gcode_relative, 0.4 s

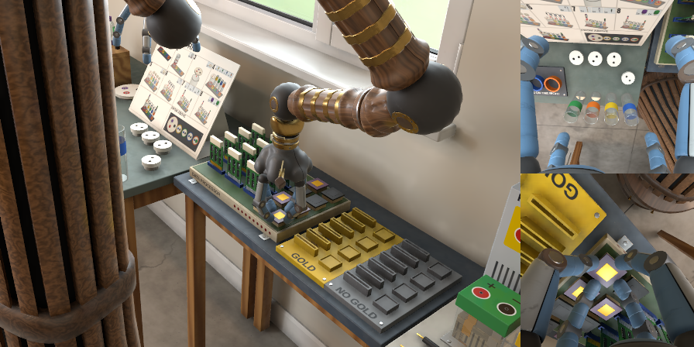R 454 -158 29, 0 0 -100, 31 95 0, 37, tips 0 -30 179, 28 0 180, 0 27 179, -28 0 179. L 597 346 297, 3 2 -100, 49 -87 0, 195, tips 0 110 179, 110 0 179, 0 -110 179, -110 0 179. Base. Camera -545 -709 791, 74 45 -50, 55 -84 5

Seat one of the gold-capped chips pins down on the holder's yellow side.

T1 G91 G1 X-0.4 Y0.0 Z0.0 A0.0 B0.0 C0.0 S24.7
T1 M100 (thumb) 0.0 5.3 -2.0
T1 M100 (index) -6.4 -0.1 -3.3
T1 M100 (middle) -0.1 -4.7 -3.7
T1 M100 (ring) 4.9 -0.1 -3.2
